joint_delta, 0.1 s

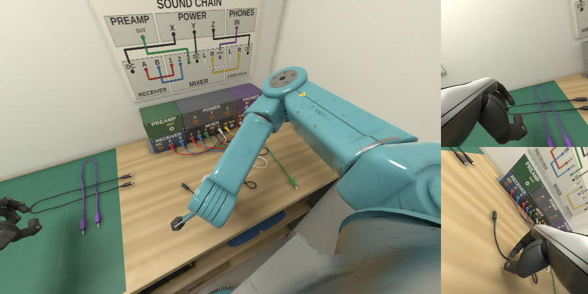R joints 98 27 -118 138 49 -105 134, 361 -165 41, -7 -16 -98, 92 -38 0, 4, tips 15 33 125, 15 61 125, 6 44 73. L joints 31 54 -31 130 17 -69 78, 525 242 119, 38 -28 -88, -90 -32 -29, 12, tips 17 -28 107, 17 -66 108, 6 -44 74. Torso joints 273. Base. Head -33 45. Camera 150 -44 510, 59 -39 -71, -55 -84 0

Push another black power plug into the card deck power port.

R549592500539484550455506t500496500i500504500m500500500 L500500500501500499500499t499500500i500500500m500500500 B500500500 E499500
